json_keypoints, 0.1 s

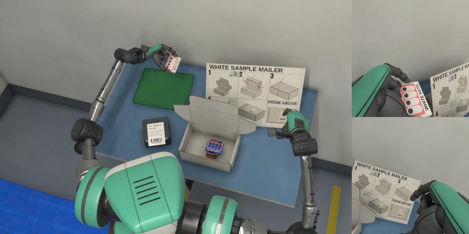R 451 -327 402, 24 33 -91, 97 -4 24, 48, tips 15 3 125, 15 89 125, 6 44 74, -10 40 66, -21 39 60. L 672 161 348, -2 -69 -73, -100 5 -2, 48, tips 15 -4 124, 15 -89 125, 6 -45 63, -10 -43 56, -22 -42 51. Base. Camera -325 -298 1716, 47 23 -85, 29 -95 -10
{"right": {"points": [421.3, -366.4, 511.5, 417.5, -325.6, 393.6, 483.7, -328.4, 410.3], "thumb": [15.3, 3.1, 124.6], "index": [15.5, 89.3, 125.5], "middle": [6.0, 43.5, 74.3], "ring": [-10.1, 40.2, 66.5], "little": [-21.0, 39.1, 59.9]}, "left": {"points": [673.7, 242.9, 435.7, 637.7, 162.1, 347.7, 705.8, 159.0, 349.2], "thumb": [14.7, -3.6, 124.3], "index": [14.7, -88.8, 125.1], "middle": [6.4, -44.6, 62.9], "ring": [-10.1, -43.4, 55.6], "little": [-21.9, -41.7, 50.9]}, "base": [0.0, 0.0, 0.000]}

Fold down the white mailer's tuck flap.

{"right": {"points": [439.0, -318.3, 504.0, 442.9, -277.6, 388.0, 494.6, -279.8, 401.3], "thumb": [15.3, 15.1, 124.7], "index": [15.5, 77.3, 125.5], "middle": [6.0, 43.5, 74.2], "ring": [-10.1, 40.4, 66.3], "little": [-20.6, 38.4, 60.1]}, "left": {"points": [622.1, 228.1, 415.0, 593.0, 146.7, 327.6, 646.1, 144.0, 328.7], "thumb": [16.7, -13.6, 124.3], "index": [15.3, -78.5, 125.2], "middle": [6.4, -44.7, 62.8], "ring": [-10.2, -43.7, 55.3], "little": [-21.3, -41.0, 51.1]}, "base": [0.0, 0.3, 0.000]}
